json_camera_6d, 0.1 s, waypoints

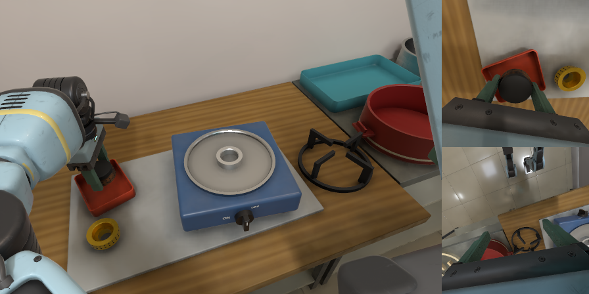R 357 -1 393, 3 73 69, -97 19 -15, 110. L -275 61 645, 4 72 69, 6 69 -72, 62. Base. Camera 1351, -3 -73 -69
{"right": {"position": [0.357, -0.001, 0.393], "rotation": [0.239, 0.663, -0.710, -0.971, 0.187, -0.153], "gripper": 0.110}, "left": {"position": [-0.275, 0.061, 0.645], "rotation": [0.998, -0.068, 0.018, 0.060, 0.687, -0.724], "gripper": 0.062}, "base": [0.000, 0.000, 0.000]}

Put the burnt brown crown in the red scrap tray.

{"right": {"position": [0.357, -0.001, 0.393], "rotation": [0.239, 0.663, -0.709, -0.971, 0.186, -0.153], "gripper": 0.110}, "left": {"position": [-0.276, 0.063, 0.646], "rotation": [0.998, -0.068, 0.018, 0.060, 0.687, -0.724], "gripper": 0.052}, "base": [0.000, 0.000, 0.000]}
